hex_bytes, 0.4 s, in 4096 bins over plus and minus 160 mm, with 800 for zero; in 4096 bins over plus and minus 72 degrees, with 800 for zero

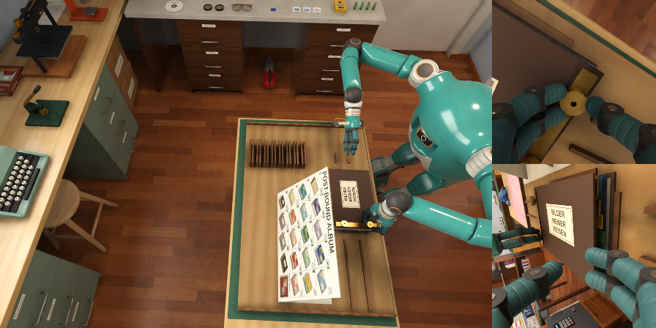R 448 1090 652, -2 51 -86, 3 86 51, 20, tips 0 -19 145, 12 18 147, -12 18 146. L 484 1129 350, 0 100 0, 44 0 -90, 17, tips 0 19 146, 12 -15 147, -12 -15 147. Base. Camera 2002, 0 88 48, 100 0 0

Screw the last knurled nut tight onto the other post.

800800800800800800D768008008008008008008008008008068048018008019D4FED8007E17FA8008207F280081B7F8800800800
